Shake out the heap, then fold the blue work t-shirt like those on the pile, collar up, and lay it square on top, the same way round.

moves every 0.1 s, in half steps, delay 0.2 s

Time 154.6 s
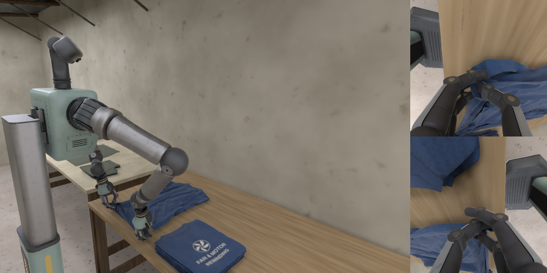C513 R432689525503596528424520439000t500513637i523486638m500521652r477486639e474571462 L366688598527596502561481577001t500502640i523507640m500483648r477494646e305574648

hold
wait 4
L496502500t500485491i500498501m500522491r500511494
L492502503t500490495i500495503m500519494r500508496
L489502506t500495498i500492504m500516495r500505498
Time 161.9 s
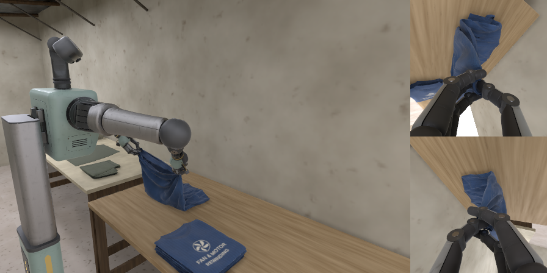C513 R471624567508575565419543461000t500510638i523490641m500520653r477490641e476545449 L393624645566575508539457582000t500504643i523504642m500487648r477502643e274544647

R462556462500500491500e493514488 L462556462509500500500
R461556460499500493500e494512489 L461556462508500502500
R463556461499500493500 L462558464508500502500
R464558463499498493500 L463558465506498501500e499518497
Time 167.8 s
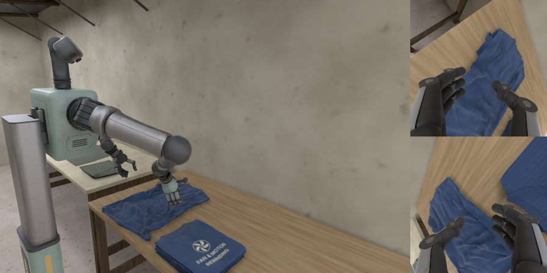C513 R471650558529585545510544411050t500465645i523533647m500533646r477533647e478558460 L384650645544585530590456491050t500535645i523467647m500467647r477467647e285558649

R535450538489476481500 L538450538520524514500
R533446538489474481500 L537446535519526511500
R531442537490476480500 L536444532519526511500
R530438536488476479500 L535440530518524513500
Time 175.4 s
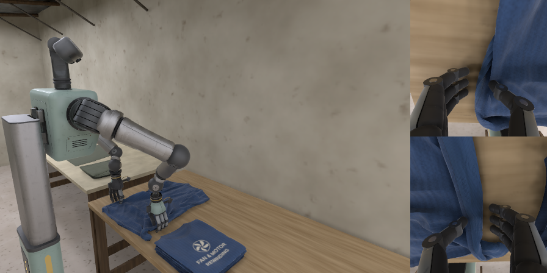C513 R442693551500600500571500430040t500470645i523528647m500528647r477528646e474579499 L366693622500600499571499429037t500528645i523474647m500474647r477474647e312575648

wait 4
Rt500499501 L498506499
hold
Lt500501500
hold
hold
Li500499500
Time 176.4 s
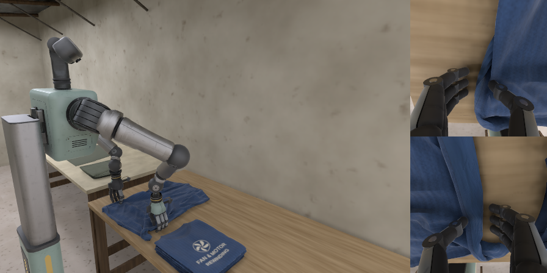C513 R442693551500600501571500430040t500471645i523528647m500528647r477528646e474579499 L366693622500600499571499429036t500528645i523473647m500474647r477474647e312575648

R499506497 Lt500501501
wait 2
Lr500499500
Rt500502500i500498500m500498500r500498500 Lr500499500
Rt500501500i500499500m500499500r500499500 Lt500496500i500502500m500502500r500502500
Rt500507498i500497499m500497499r500497499 L498504499t500492498i500504499m500504499r500504499
Rt500502500i500499500m500499500r500499500 Lt500488497i500507499m500506499r500507499
R501504498t500504500i500498500m500498500r500498500 Lt500501500i500500501m500500501r500500501
Rt500510497i500495499m500494499r500495499 Li500498501m500498501r500498501
Rt500502500i500498500m500498500r500498500 L498504499t500504502i500499501m500499501r500499501
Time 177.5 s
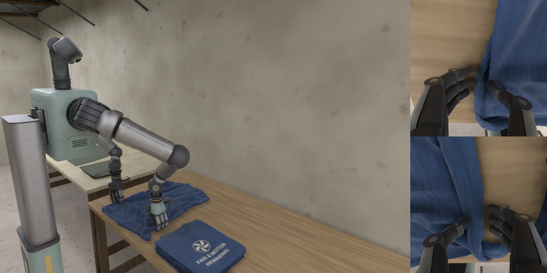C513 R442693551500600501571500430035t500473644i523525646m500526646r477526646e474579499 L366693622500600499571499429025t500521643i523478646m500478646r477478646e312575648

R499506497t500501500 Li500501500m500501500
Rt500504500i500497500m500498500r500498500 Li500501500r500501500
Rt500498502i500500501m500499501r500500501
Rt500499501i500500501m500499500 L498504499t500500501i500502500m500502500r500503500
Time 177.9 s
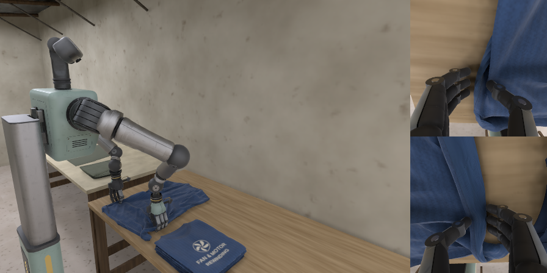C513 R442693551500600500571500430028t500477643i523523646m500523646r477524646e473579499 L366693622500600499571500429029t500523644i523477647m500477647r477477647e312575648

Rt500508498i500496499m500495499r500495499 Lt500499500r500502500
Rt500516494i500490497m500490497r500490497 Lt500491498i500505499m500505499r500505499
Rt500519493i500489497m500489497r500489497 Lt500499500i500501500m500501500r500501500
Ri500491498m500492498r500491498 Lt500497499i500502499m500502499r500502499
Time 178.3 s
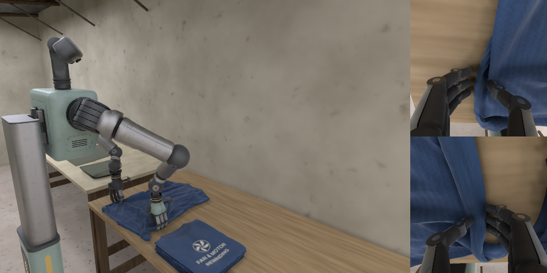C513 R442693551500600500571500430017t500483642i523518645m500518645r477519645e473579499 L366693622500600499571499429025t500522644i523480647m500480646r477480647e312575648

R500502500t500510497i500493499m500494499r500493499 Lt500491498i500505499m500505499r500505499
R500504500t500504500i500496500r500496500 Lt500499501i500502500m500502500r500502500
R498504499t500500502i500499501m500497500r500499501 Lt500495499i500503500m500502500r500502500
R498504499t500498502i500501501m500498500r500501501 L498504499t500489496i500506498m500506498r500506498
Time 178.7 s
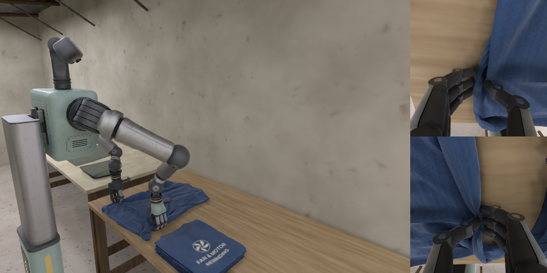C513 R442694551500600500571500430001t500494639i523509644m500513645r477510644e473579499 L366693622500600499571499429016t500517643i523483646m500483646r477484646e312575648

R498506499t500496503i500502501m500498501r500502501 L498506499t500486495i500508498m500508498r500508498
Rt500495503i500502501m500499501r500502501 Lt500491497i500505499m500505499r500505499
Rt500495503i500502501r500502501 Lt500498500
R498504499t500495503m500500501r500502501 Lt500502502i500500501m500500501r500500501
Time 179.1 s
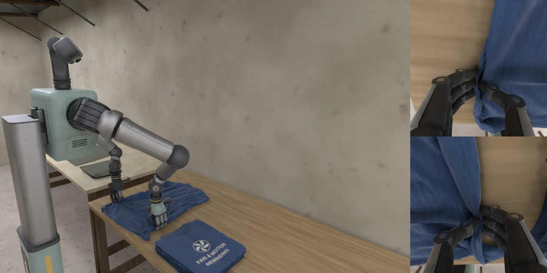C513 R442694551501600500571500430002t500493641i523511645m500513645r477512645e473579499 L365693622500600499571500429001t500508640i523490644m500489644r477490644e312575648

Rt500495503 L500504500t500504502i500499501r500499501
Ri500501501 Lt500504502m500499501r500499501
Lt500504502i500498501
Rt500495502 Lt500504502m500499501
Rt500494502i500501500m500501500 Lt500504502i500498501m500498501r500498501
R498504499t500495503m500500501r500500501 Lt500504502m500499501
Rt500495503i500501501r500499501 Lt500501502i500499501r500499501
Rt500498501i500499500r500501500 Lt500496499i500502499m500502499r500502499
Rt500502499i500496499m500497499r500498499 L498504499t500492497i500505499m500505499r500505499
Rt500507498i500494498m500495498r500495498 Lt500490496i500507498m500506498r500506498
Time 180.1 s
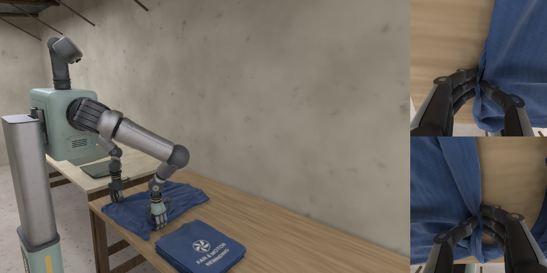C513 R442693551501600500571500430005t500490643i523513647m500513647r477513647e473579499 L365693622500600500571500429004t500510643i523489646m500488646r477489646e312575648

Rt500512495i500492497m500492497r500492497 Lt500487493i500508497m500508497r500507497
Rt500515493i500492497m500491496r500491497 L498504499t500487494m500509497r500506498
hold
Rt500512495m500490497r500496499 L498506499t500489495i500502500
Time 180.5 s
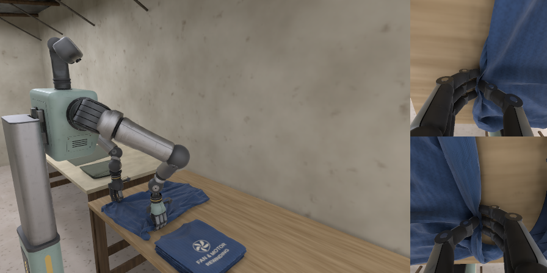C513 R442693551500600500571500430000t500493642i523507644m500511646r477508644e473579499 L366693622500600499571500429000t500507642i523495644m500489645r477495643e312575648

Rt500510495i500497499m500491497r500498499 Lm500509498r500501500
R501506498t500508497i500498500r500499500 L498504499t500491496m500508498
Rt500507497i500499500m500492498r500499500 Lt500492497i500500501m500507498r500499501
Rt500509496i500498499m500491497 Lt500490495i500501499m500509497r500501500
R501504498t500514493i500495498m500488496r500495498 Lt500486493i500504498m500511496r500503499
Lt500485492
Rt500514492i500494498m500487496r500495498 Lm500512496r500503499
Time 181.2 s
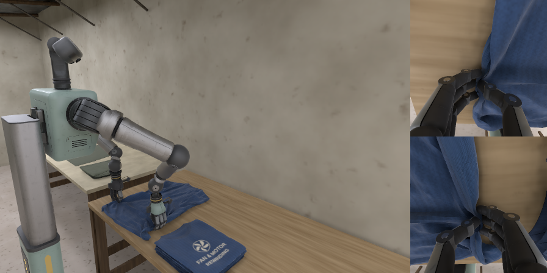C513 R442693551500600500571500430000t500494642i523505644m500512646r477506644e473579499 L366693622500600500571500429000t500506642i523497643m500489646r477497643e312575648

hold
Rt500515492
hold
Rr500496498
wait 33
R500492496501500503500 L496492500499500497500
R496478494503500504500 L496478498
R491460491505500504500m500486495 L497458496495500496500
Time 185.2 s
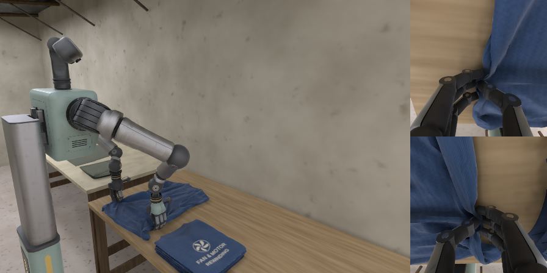C513 R442693551500600500571500430000t500494643i523503644m500513647r477505644e474579498 L366693622500600499571499429000t500506642i523499643m500488646r477500643e311575649

R489448486505500504500i500496498r500496499 L496446494494500495500i500502499m500514495r500501499
R486440482506500507500 L494442495494500493500i500502500
R484442482506500507500 L491444491494500493500
R482446478506500507500 L488444488494500493500r500501500
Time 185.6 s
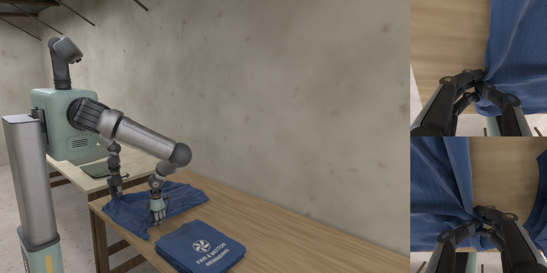C513 R440684550497600504571505430000t500495642i523502644m500513647r477502643e477573492 L365683622504600496571495429000t500505642i523500642m500487647r477500642e305569651

R480446477507500508500t500515492 L483446483492500494500
R477450474507500508500 L477450478492500494500
R474452470507500508500 L473450474493500492500t500486493i500502499
R471458469506500507500i500496498m500485494 L469458468493500492500
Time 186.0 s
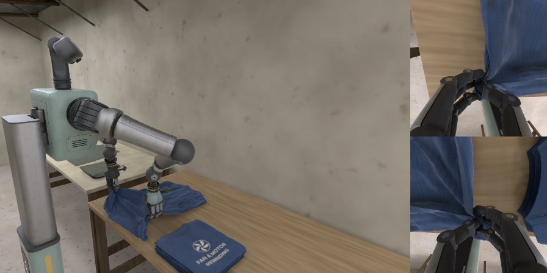C513 R436671546491599509570512430000t500495642i523502644m500513647r477501643e480568482 L362671619509599491570488430000t500504642i523500643m500487647r477501642e295562651

R468464465507500508500 L464464463492500494500m500515495r500501500
R463476461507500508500 L460476459492500494500t500486492
R459486456506500507500 L456486457494500493500i500502499m500516494
R456492453504500506500 L455492455496500494500r500501500
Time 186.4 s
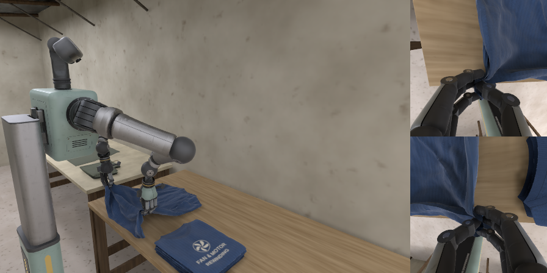C513 R429662539486598514570520431000t500496643i523502643m500513647r477501643e479564472 L356662612514598486569480431000t500504642i523501643m500487647r477501642e284558649

R460496454504500506500 L457496455495500496500t500486492
R465500462505500504500 L466498464495500496500i500502499
R478492476504500502500 L478492476
R499454497e508472497 L498454499498500499500
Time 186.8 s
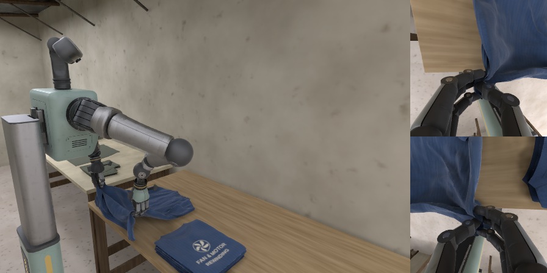C513 R420661530482597517569525432000t500496643i523502643m500513647r477501643e477564462 L346661603518597483569475432000t500504642i523501643m500487647r477502642e274555645

R517426517 L515426516m500517494
R505484504 L504484506
R487554485 L487554485
R494518493i500496499 L494518493r500501500
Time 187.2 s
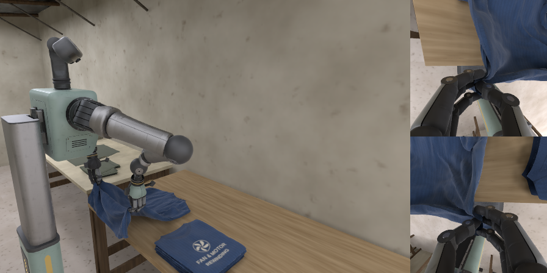C513 R420651530482596519569526432000t500496643i523501643m500513647r477501643e478559462 L347651603519597482568474432000t500504642i523501643m500487647r477502642e271551644

R513452510 L510450511
R504486502 L503486504e503488504
R482562483m500484494r500498499 L482562483
R474574475 L474574475
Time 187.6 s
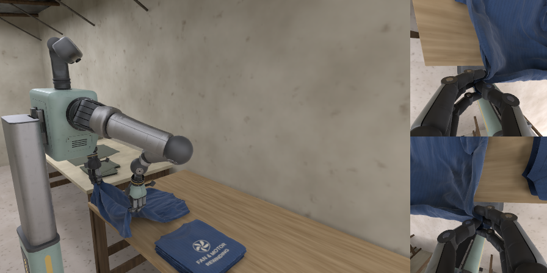C513 R421651530482596519569526432000t500496643i523501644m500513647r477501643e478560462 L347651603519597482568474432000t500504642i523502642m500487647r477503643e272551645

R479542479 L479542479
R489516486 L488516488
R496506494
hold
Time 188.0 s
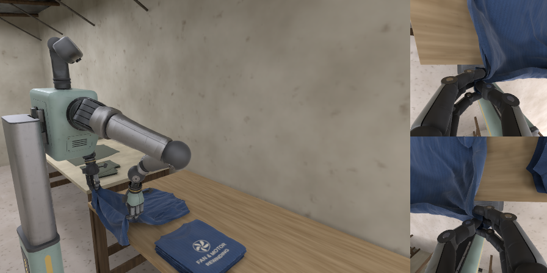C513 R416663526482597518569526432000t500496643i523501644m500513647r477500643e476565460 L342663599518597482568474432000t500504642i523502642m500487647r477503643e272555644

L500502500
hold
hold
hold
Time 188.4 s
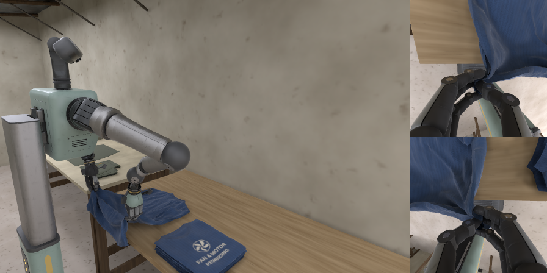C513 R416663526482597518569526432000t500496643i523501644m500513647r477500643e476565460 L342663599518597482568474432000t500504642i523502642m500487647r477503643e272555644

L501500498
hold
hold
hold
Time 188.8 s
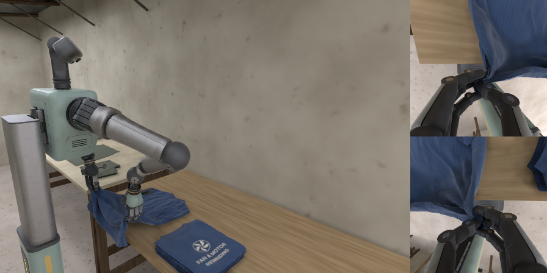C513 R416663525482597518569526432000t500496643i523501644m500513647r477500643e476565460 L342663599518597482568474432000t500504642i523502642m500487647r477503643e272555644

hold
hold
hold
hold
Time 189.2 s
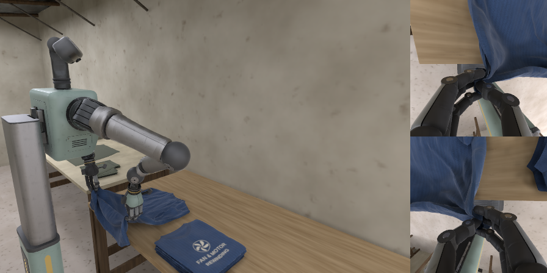C513 R416663525482597518569526432000t500496643i523501644m500513647r477500643e476565460 L342663599518597482568474432000t500504642i523502642m500487647r477503643e272555644

hold
hold
hold
hold
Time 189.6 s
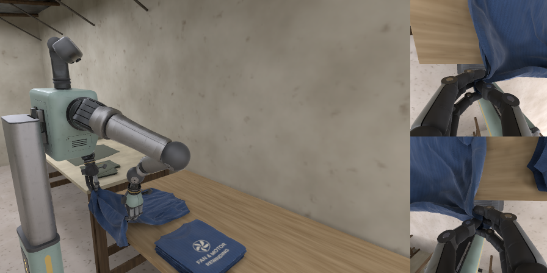C513 R416663525482597518569526432000t500496643i523501644m500513647r477500643e476565460 L342663599518597482568474432000t500504642i523502642m500487647r477503643e272555644

hold
hold
hold
hold
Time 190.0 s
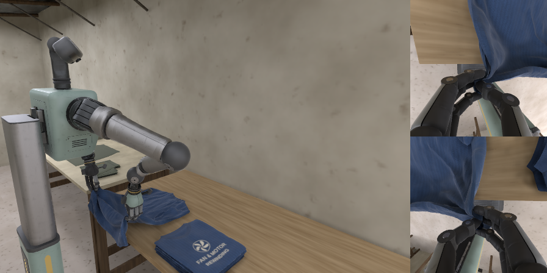C513 R416663525482597518569526432000t500496643i523501644m500513647r477500643e476565460 L342663599518597482568474432000t500504642i523502642m500487647r477503643e272555644

hold
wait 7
R494510495 L494512493502498501500
R489522490498500499500 L492522489
R484534486497500496500 L487534485503500504500
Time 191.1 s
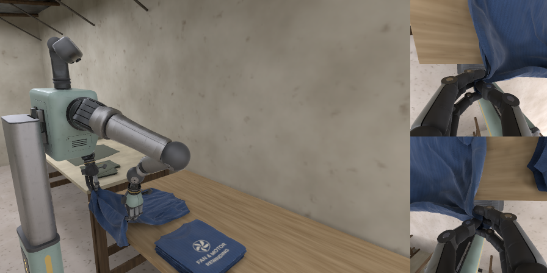C513 R416664525482597518569526432000t500496643i523501644m500513647r477500643e476566460 L342664598518597482569475432000t500504642i523502642m500487647r477503643e272556644

R484540488497500496500e493524519 L485542484505500504500
R487548490495502496500 L490548489505498504500
R492550494496502494500 L494550493505498504500
R495552496496500494500 L497550496506500505500t500486492
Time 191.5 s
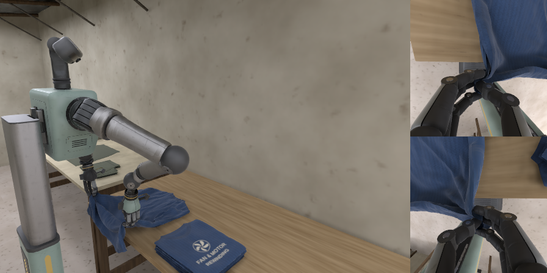C513 R413672523484598515569522431000t500496643i523500644m500513647r477500643e475571463 L340672596515598485570478432000t500503642i523502642m500487648r477503643e275561644

R499552497495500496500 L496552498506500505500
R501552498494500493500 L498552499506500505500e534532503
R502550501493500492500 L499552502506500507500i500501500
R512542512494500493500 L511544514506500507500
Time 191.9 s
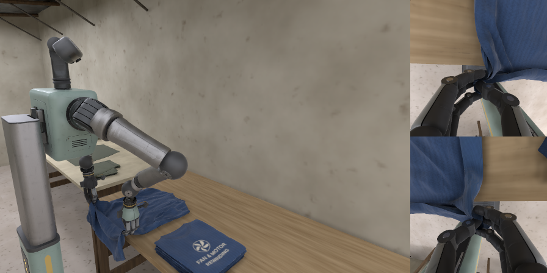C513 R413683522488599511570516430000t500496643i523500644m500513647r477500643e473578467 L339683595511599489570484431000t500503642i523502642m500486648r477503643e282568644

R524534520494500493500 L518534522506500505500
R524522520495500496500 L520520523506500505500
R518514517497500496500 L516512518505500504500t500486492
R509506509 L508506511
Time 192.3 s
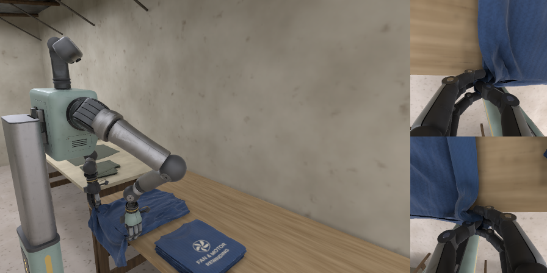C513 R417690526493599507570510430000t500496642i523500644m500514647r477500643e472582474 L342690599507600493571490430000t500503642i523503642m500486648r477503643e289574645

hold
Li500501500
hold
hold
